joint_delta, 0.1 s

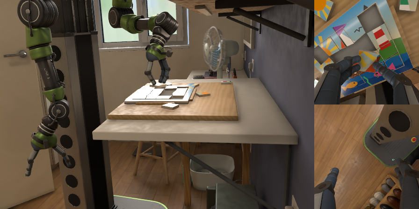R joints -8 -30 41 -25 -49 -19, -105 -266 669, -8 11 -99, 67 74 3, 126, tips 0 -75 146, 12 74 147, -12 74 147. L joints -32 -23 112 38 -87 92, 244 45 950, 2 4 -100, -48 -88 -4, 27, tips 0 23 145, 12 -21 147, -12 -21 147. Torso joints 837. Base. Camera 669 -1126 1166, -34 91 -25, 94 33 -5

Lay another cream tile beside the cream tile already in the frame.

Ri500500500m500500500 L631446517482589557485t500483494i500515495m500515495 B500500500
